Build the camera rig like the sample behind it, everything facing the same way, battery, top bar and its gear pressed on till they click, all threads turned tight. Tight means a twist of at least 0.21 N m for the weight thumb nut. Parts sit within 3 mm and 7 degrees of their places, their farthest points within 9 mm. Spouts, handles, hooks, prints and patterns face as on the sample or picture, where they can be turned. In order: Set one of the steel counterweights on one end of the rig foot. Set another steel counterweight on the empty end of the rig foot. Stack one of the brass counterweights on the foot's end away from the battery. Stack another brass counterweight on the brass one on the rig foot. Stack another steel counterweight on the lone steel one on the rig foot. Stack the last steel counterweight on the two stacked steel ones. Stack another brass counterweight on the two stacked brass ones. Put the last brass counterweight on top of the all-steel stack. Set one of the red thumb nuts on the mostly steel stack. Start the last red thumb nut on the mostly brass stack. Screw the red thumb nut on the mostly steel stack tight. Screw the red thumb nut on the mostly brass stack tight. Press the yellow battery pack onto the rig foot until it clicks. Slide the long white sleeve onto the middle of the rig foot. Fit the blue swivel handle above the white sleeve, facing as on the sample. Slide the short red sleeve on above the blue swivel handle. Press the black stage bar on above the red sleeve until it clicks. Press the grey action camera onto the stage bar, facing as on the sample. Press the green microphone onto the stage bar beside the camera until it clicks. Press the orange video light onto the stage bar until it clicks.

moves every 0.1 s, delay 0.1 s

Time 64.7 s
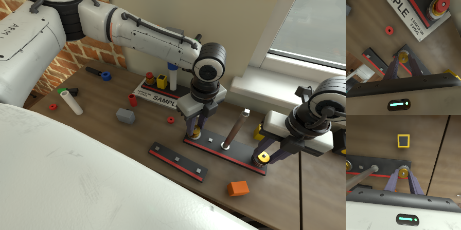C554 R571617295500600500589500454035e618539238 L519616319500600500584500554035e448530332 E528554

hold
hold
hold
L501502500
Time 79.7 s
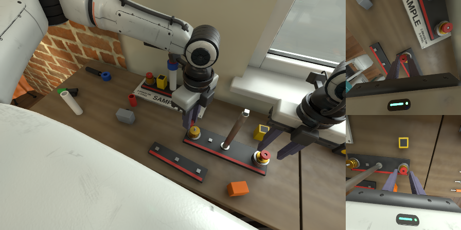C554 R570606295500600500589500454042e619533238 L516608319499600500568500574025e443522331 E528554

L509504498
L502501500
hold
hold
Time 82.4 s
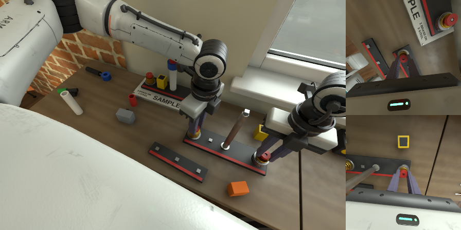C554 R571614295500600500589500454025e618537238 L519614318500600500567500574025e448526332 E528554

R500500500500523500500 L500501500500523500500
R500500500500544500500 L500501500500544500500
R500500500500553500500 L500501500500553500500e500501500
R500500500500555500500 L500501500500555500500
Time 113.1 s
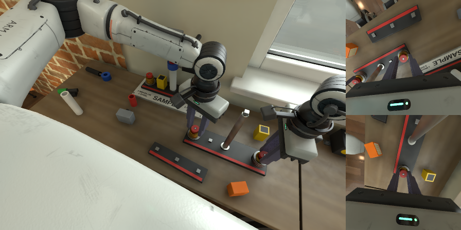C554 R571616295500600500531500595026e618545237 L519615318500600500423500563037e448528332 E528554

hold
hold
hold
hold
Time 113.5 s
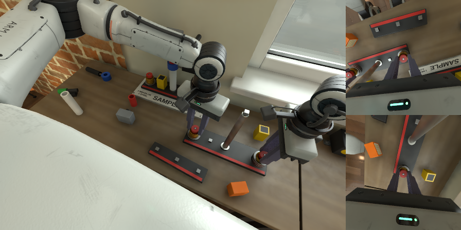C554 R571616295500600500531500595026e618545237 L519615318500600500417500556026e448529332 E528554

hold
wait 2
L500500500500513500500
L500500500500523500500
L500500500500519500500
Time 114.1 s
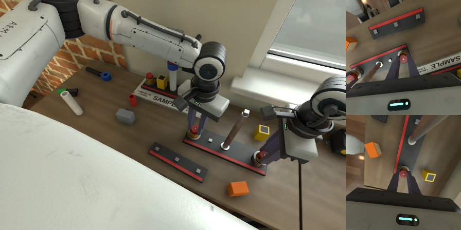C554 R571616295500600500530500595026e618545237 L519615318500600500424500565026e448529332 E528554

hold
hold
R500500500500500500514 L500500500500503500515
hold
hold
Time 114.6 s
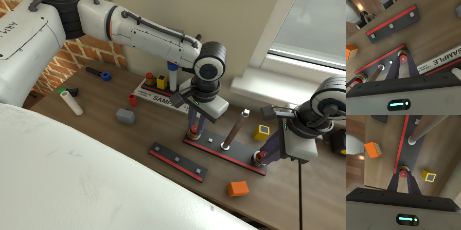C554 R571616295500600500530500595026e618545237 L519615318500600500430500572026e448529332 E528554

hold
hold
hold
R500499500 L500499500
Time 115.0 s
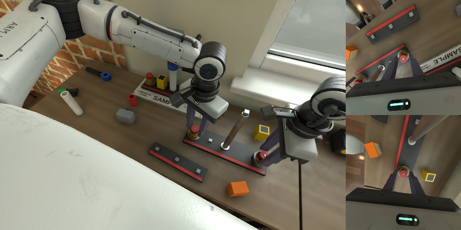C554 R571616295500600500530500595040e618545237 L519615318500600500432500573041e448529332 E528554

R500491500 L500493500
R500483500500497500511 L498486500
R500482501500487500500 L490485502500498500500e489488499
R501483503500475500500 L479488506500495500505
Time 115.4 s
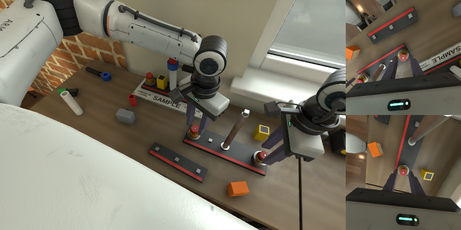C554 R571611295500600500526500597040e618543237 L519611318500600500432500573041e447527332 E528554

R502484507500464500500 L463489510500492500500
R503486511500457500500 L450488513500489500500
R503490512500453500500 L442487515500486500500
R504492513500452499500e496491508 L439488516500484501500e436495481
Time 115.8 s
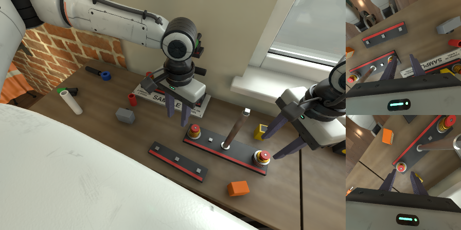C554 R572603298500600500470500595051e618539239 L501605323501600500422500563046e430523330 E528554

R503494514500452499500e495490509 L438488516500481501500
R503496514500452500500e495495508 L438488516499478501500
R503497514501452500500 L437490516499476501500
R503498514501453500500 L437492515500474501500
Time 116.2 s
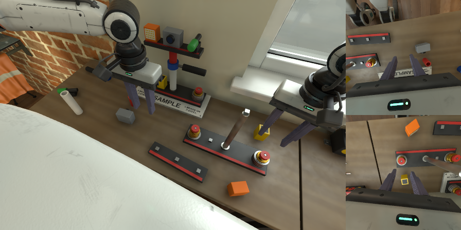C554 R573601304500600500414500551051e616537242 L474600330501600500407501536046e403524319 E528554

R503499514500453500500 L437493515500475501500
R503501514500452500500 L436492516500479501500
R504503515500452500500 L435492516500481501500
R504504515501452500500 L435492515500482502500
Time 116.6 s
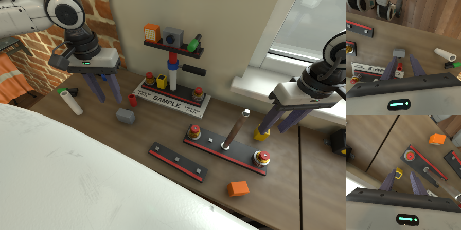C554 R574601311500600500402500481051e613536246 L446597336501600500400501502046e382530300 E528554

R504507515501453500500 L435493515500483502500
R504510514500454500500 L437494515500485501500
R503511512500459500500 L444496513500488501500e491510477
R502512510501465500500 L453498511500490501500e495510485
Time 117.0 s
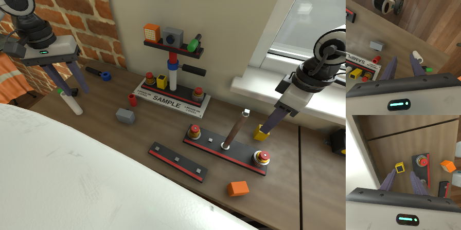C554 R576604316500600500431500428051e610537250 L421594342501600500402501480046e373536284 E528554

R502512506501474500500 L466501509500493501500
R501510502500483500500 L477503506500496501500
R501506501500492500500 L489502503
R500502500
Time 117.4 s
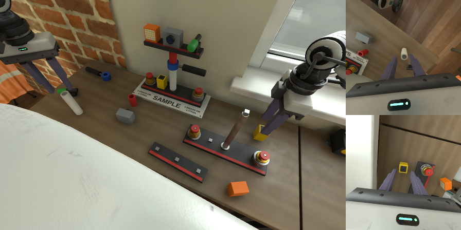C554 R577610319500600500467500406051e609539251 L405595345501600500405501469046e372539279 E528554

R500500500500500500500
L500500501
hold
R500500500 L500501500
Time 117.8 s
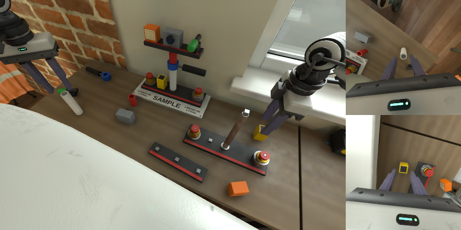C554 R577610319500600500468500405051e608540251 L405595345500600500405500469046e372539279 E528554

R501504500 L499506500
R501509500 L499512501
R501514500 L499517500
R500515500 L500520500
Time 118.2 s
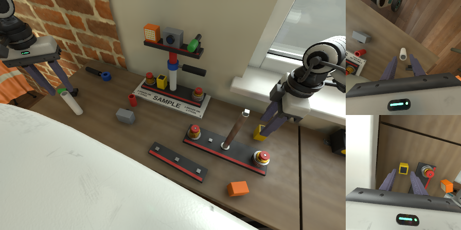C554 R577612319500600500468500405051e608541251 L405598346500600500405500469046e372539279 E528554

R500515500 L500519500
R500513500 L500516500
R500509500 L500511500
R500505500500500500460 L500506500500500501460
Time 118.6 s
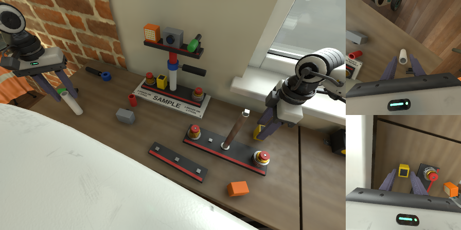C554 R577619319500600500467500405051e608544251 L404606345500600500405500469046e371538278 E528554

R500502500500500500460 L500502501500500500460
R500501500500500500460 L500500500500500500460
hold
R500500500500500500466
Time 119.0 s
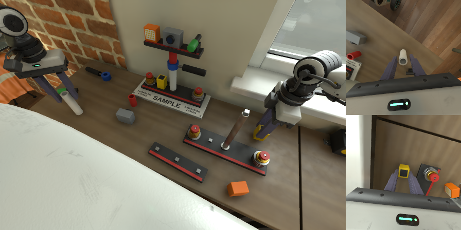C554 R577619319500600500468500405034e608544251 L404607346500600500405500469046e371538278 E528554

L500500500500500500472
R500499500 L501499500
R501494499 L506494498
R504488498 L513489496
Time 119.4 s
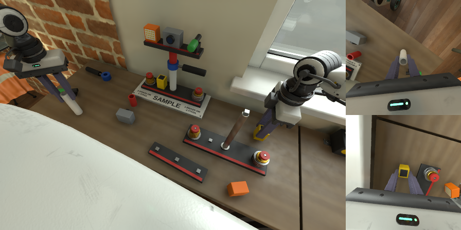C554 R577619319500600500468500405033e608544251 L404607345500600500405500469027e371538278 E528554

R510482496500502500500 L526483491
R517478493500503500500 L539479487
R523476490500504500500 L550476484
R525476488500505500500 L555473482
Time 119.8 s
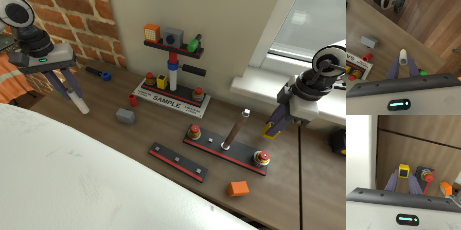C554 R583611317500600500465500406033e611541248 L418599341499600500405500469027e372537281 E528554

R524478489500504500500 L557472481
R519482491500503500500 L558472481
R514487494499502500500 L558472481
R509492496 L557471482e528477538
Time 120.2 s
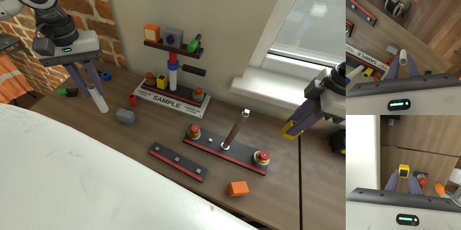C554 R592602313500600501459500409033e616536242 L443586333499600500405499469027e378532294 E528554

R505496498500501500500 L556469484e535470538
L556468486e540467536
L557469486e546468533
L558470486e549468528
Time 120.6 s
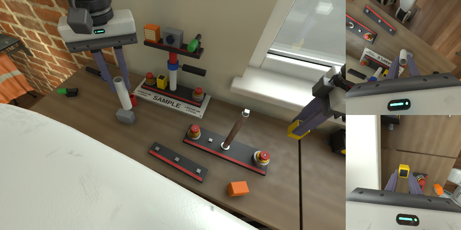C554 R594601312500600500458500409033e617535240 L468573326499600500405499469027e393520311 E528554

L559473486e553469523
L560475486e556471518
L561478485e559474513
L562480485e560477507
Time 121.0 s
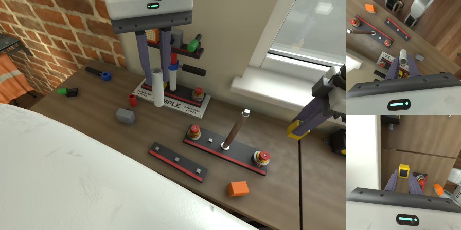C554 R594601312500600500458500409033e617535240 L494561320499600500405499469027e417506322 E528554

L562482484e561480502
L562484484e561483497
L561486484e560486492
L558487485e557490488
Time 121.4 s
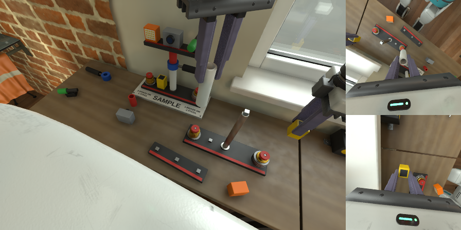C554 R594601312500600500458500409033e617535240 L522553313499600500405499469027e445496323 E528554

L551490487e549494486
L541495490e538497487
L527501494
L515505497
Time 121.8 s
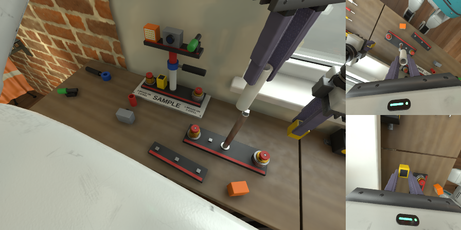C554 R594601312500600500458500409033e617535240 L542550307499600500405499469027e468493317 E528554

L506505499
hold
hold
hold
L499500501
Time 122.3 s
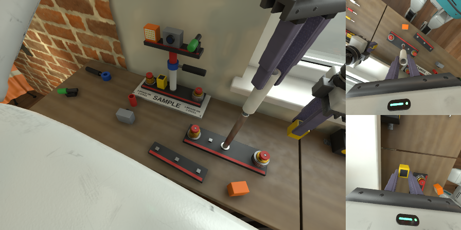C554 R594601312499600500458500409033e617535240 L545551307500600500405500469027e471494316 E528554

L498500501
L499501500
L500503500
L500505500
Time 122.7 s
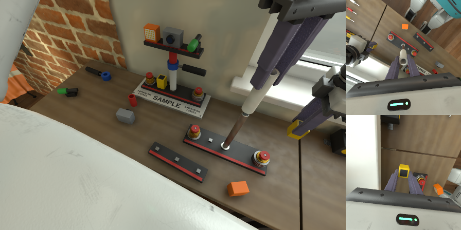C554 R594601312500600500458500409033e617535240 L545552307500600500405500469027e471494317 E528554

L500508500
L499510500
L499510500
L500510500
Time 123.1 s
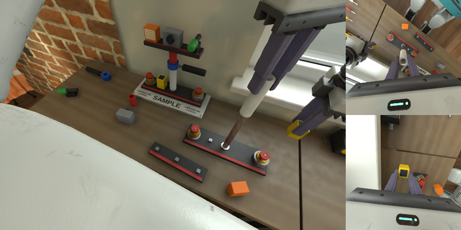C554 R594601312499600500458500409033e617535240 L544556307500600500405500469027e471496318 E528554

L500509500
L500506500
hold
hold
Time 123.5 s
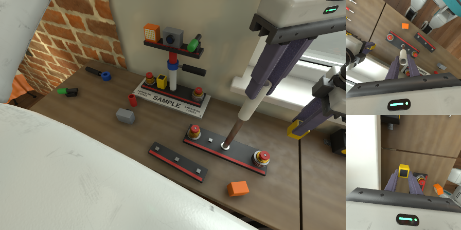C554 R594601312499600500458500409033e617535240 L545559307500600500405500469027e471497319 E528554

hold
L500506500
L500514500e499503502
L500521500e499505503
L499525500
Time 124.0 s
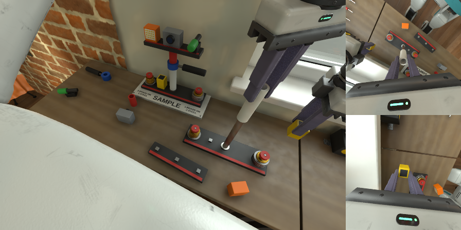C554 R594601312500600500458500409033e617535240 L545561307500600500405500469027e471498319 E528554

L500529500
L500532500
L500533500
L500534500e502513504
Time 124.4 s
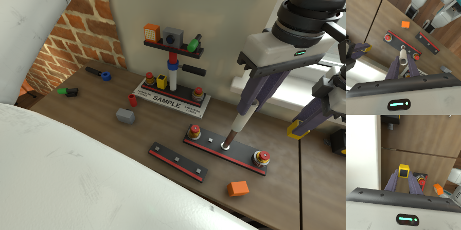C554 R594601312500600500458500409033e617535240 L545572307500600500405500469027e471504322 E528554

L500535500e502513504
L499534500e503514504
L500531501
L500528500
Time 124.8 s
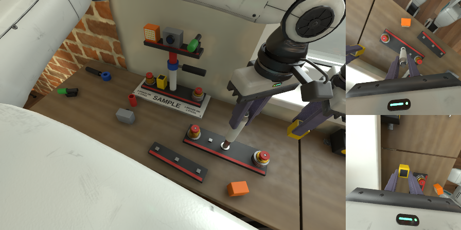C554 R594601312499600500458500409033e617535240 L545590307500600500405500469027e472510323 E528554

L499523500
L499518500
L500512500
L500506500500500500513
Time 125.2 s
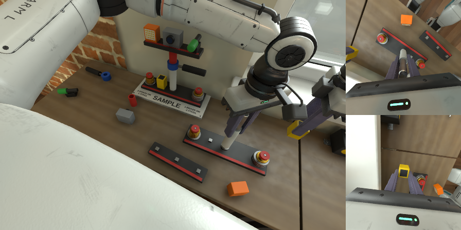C554 R594601312499600500458500409033e617535240 L545599307500600500405500469027e474516325 E528554

hold
hold
hold
L500500500
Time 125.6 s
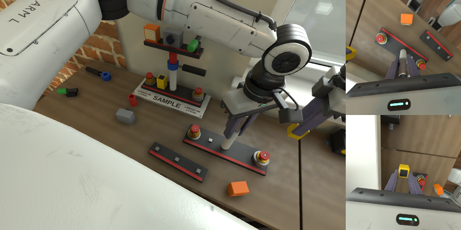C554 R594601312499600500458500409033e617535240 L545602307500600500405500469027e474517325 E528554

hold
L500499500
L500490500
L500479500e497487498
L500466500e496480496
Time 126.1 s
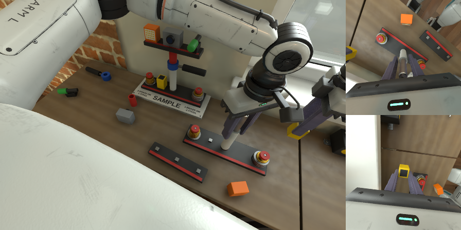C554 R594601312499600500458500409033e617535240 L545600307500600500405500469040e473516325 E528554

L500456500500500500519e495477495
L499449500500499500500
L498448501500497500500
L492458506500491500500
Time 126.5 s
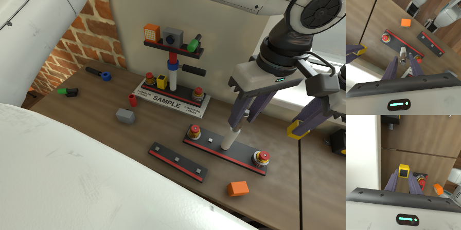C554 R594601312499600500458500409033e617535240 L545585307500600500405500469040e471506323 E528554

L483471512500484500500
L470486520500476501500e469488503
L459499527500471501500e459493506
L455508530500467500500e454500508
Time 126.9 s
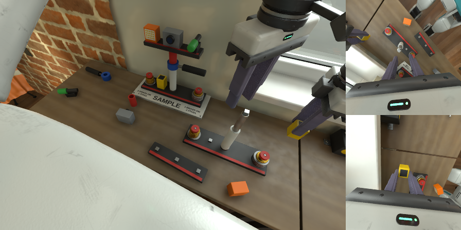C554 R594601312499600500458500409033e617535240 L537568312500600500415500447040e462500323 E528554

L454513531500464500500e454503506
L455516531500462501500e456505503
L456516530500462501500e458506501
L457516529500461500500e460507499
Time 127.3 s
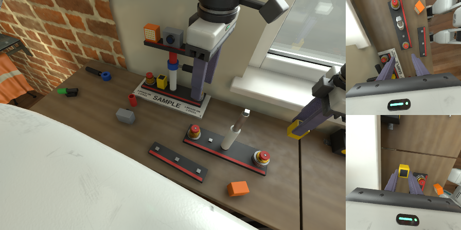C554 R594601312499600500458500409033e617535240 L517573326500600500454500411059e442501325 E528554

R499499500 L457516528500460500500e462509497
R494499501 L458516528500460501500e466509495
R488499504 L459515528500459501500e469508494
R481498506 L460514528500459501500e471508493
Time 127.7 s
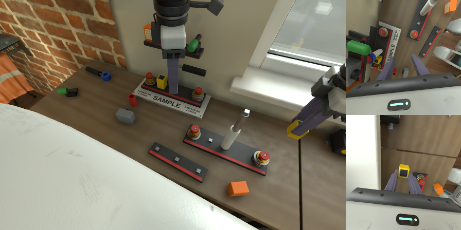C554 R593600312499600500458500409033e617535241 L498580338500600500513500401059e424504324 E528554

R473497508 L460514528500459500500e473510493
R465497510 L460515528500459500500e475512493
R459496511 L460515528500459500500e478511493
R456497512 L461515529500459501500e479517494
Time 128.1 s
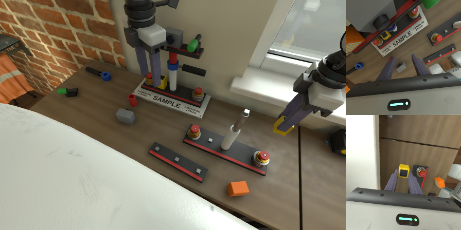C554 R581600315500600500458500409033e613535247 L480587350501600500569499428059e411509320 E528554

R455497512 L461515529500459501500
R454497511 L460517530500460501500
R453497509500500500500 L460516531501460501500
R453500506 L460516531501460500500e489515496
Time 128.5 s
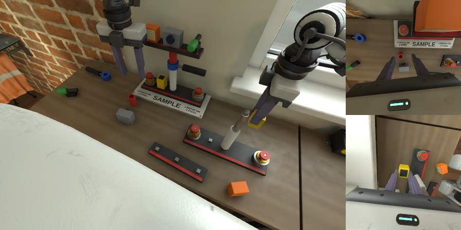C554 R564598320500600500458500409033e602534257 L465593361500600499597500475059e404516318 E528554

R455502502 L459518532501461500500
R459504495 L458519534500463500500
R464507489 L459519534500464500500
R472513484 L460520535501465501500
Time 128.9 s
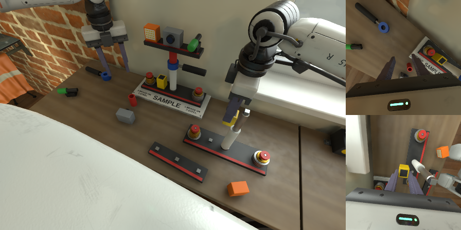C554 R542599321500600500458500409033e592535265 L444602377501600499591500541059e401522317 E528554

R479517482 L461521535501468501500
R487520486 L465520531501473501500
R493521491 L471518526501478500500e519511512
R497517495 L480515519501484500500e518508510
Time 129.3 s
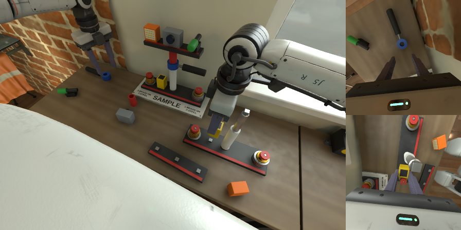C554 R532606314500600500458500409033e590538266 L426611392500600499561501579059e407527322 E528554

R499513498 L488512512501489501500e513507506
R500507499 L495507506e506505502
hold
hold
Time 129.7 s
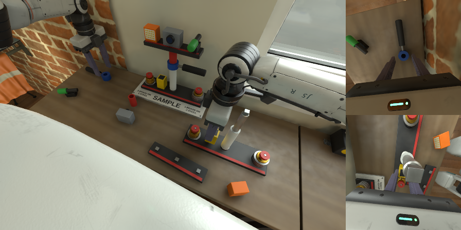C554 R531612313500600500458500409033e590542266 L420616397500600500545500589059e412530325 E528554

L501499500500500500500
hold
hold
R500500501
hold
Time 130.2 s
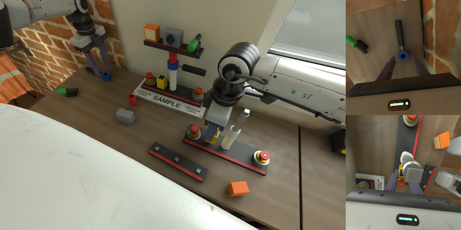C554 R531612313500600500458500409033e590542266 L420616397500600500545500589059e413530325 E528554

R500501501
R500503500
R500505500
R500506500
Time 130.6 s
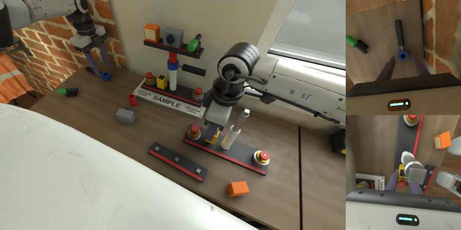C554 R531613313500600500458500409033e590542266 L420616397500600500545500589059e413530325 E528554

R500507500
R500507500
R500510500
R500514500
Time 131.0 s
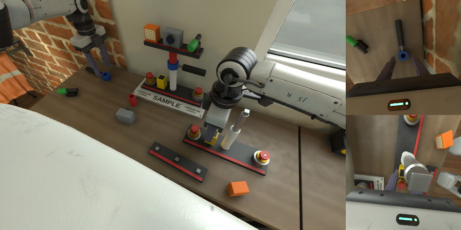C554 R532615313500600500458500409033e589543266 L420616397500600500545500589059e413530325 E528554

R500517500
R500521500
R500519500
R500516500
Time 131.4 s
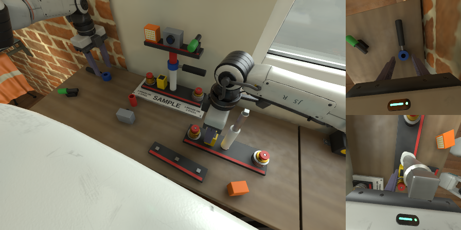C554 R532617314501600500458500409033e589544266 L420616398500600500545500589059e413531325 E528554

R500509500
R500502500
R500501500
hold
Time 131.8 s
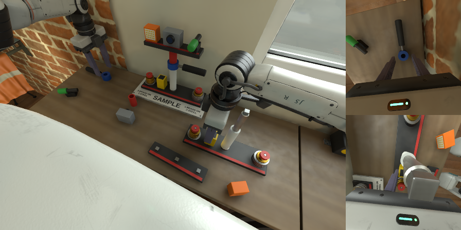C554 R532616313501600500458500409033e589544266 L420616397500600500545500589059e413531325 E528554

hold
hold
L500506500
L500512500
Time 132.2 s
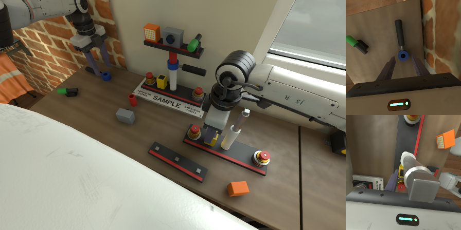C554 R532616313500600500458500409033e589544266 L420616397500600500545500589059e413530325 E528554

L500515500
L500515500
L500515500
L500514500
